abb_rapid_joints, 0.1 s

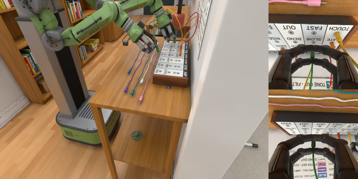R joints -16 -8 10 114 148 80 77, 570 -94 874, 76 7 -65, -9 100 0, 0, tips 19 -5 131, 18 4 132, -18 8 130, -18 -9 131. L joints -11 -4 50 63 21 -92 -52, 640 116 850, 53 0 -85, 0 100 0, 0, tips 19 5 131, 18 -4 132, -18 -11 130, -18 7 130. Torso joints 678. Base. Camera 687 -801 1183, -25 75 -61, 96 28 -4
T_ROB_R: MoveAbsJ [-16.2,-7.6,10.1,114.5,148.0,80.4,77.5], vmax, fine, tool0;
T_ROB_R: g_MoveTo 0.0;
T_ROB_R: Set_thumb [18.9,-5.1,130.9];
T_ROB_R: Set_index [18.4,4.0,131.7];
T_ROB_R: Set_middle [-18.4,8.4,130.1];
T_ROB_R: Set_ring [-18.4,-8.9,130.6];
T_ROB_L: MoveAbsJ [-10.8,-4.3,49.7,62.7,21.4,-91.7,-51.9], vmax, fine, tool0;
T_ROB_L: g_MoveTo 0.0;
T_ROB_L: Set_thumb [18.6,4.9,130.8];
T_ROB_L: Set_index [18.4,-4.2,131.5];
T_ROB_L: Set_middle [-18.4,-10.8,130.3];
T_ROB_L: Set_ring [-18.4,7.3,130.2];
Set_torso [677.6];
Set_base [0.0,0.0,0.0];

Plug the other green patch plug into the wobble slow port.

T_ROB_R: Set_thumb [18.7,14.3,114.7];
T_ROB_R: Set_index [18.4,-26.0,104.5];
T_ROB_R: Set_middle [-18.4,-17.8,108.0];
T_ROB_R: Set_ring [-18.4,18.0,107.9];
T_ROB_L: MoveAbsJ [-10.7,-4.5,49.3,62.9,20.9,-90.7,-52.5], vmax, fine, tool0;
T_ROB_L: Set_thumb [18.5,-13.7,115.2];
T_ROB_L: Set_index [18.4,25.1,105.1];
T_ROB_L: Set_middle [-18.4,16.2,108.8];
T_ROB_L: Set_ring [-18.4,-19.4,107.8];
Set_base [0.1,-0.1,0.0];
